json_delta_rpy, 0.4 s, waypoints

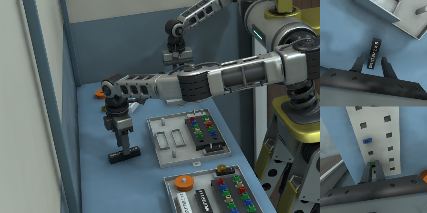R 285 -453 31, 0 0 -100, 100 0 0, 12. L 550 3 44, 0 0 -100, -23 97 0, 46. Base. Camera 579 1427 897, -10 -88 -46, -98 16 -10

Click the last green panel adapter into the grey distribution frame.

{"right": {"position": {"x": 0.5, "y": 4.1, "z": 25.6}, "rotation": {"roll": 0.3, "pitch": 0.4, "yaw": 0.0}, "grip": 0.07}, "left": {"position": {"x": 0.3, "y": -0.2, "z": -0.1}}, "base": {"forward": -0.1, "left": 0.0, "turn_left": 0.0}}
